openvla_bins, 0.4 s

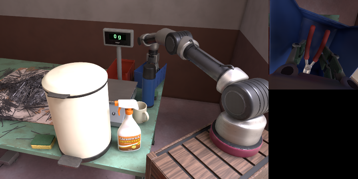R 129 -125 1462, -1 85 53, 88 26 -40, 53. Camera 728, 1 -85 -52

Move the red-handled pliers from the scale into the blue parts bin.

126 153 141 128 130 129 99
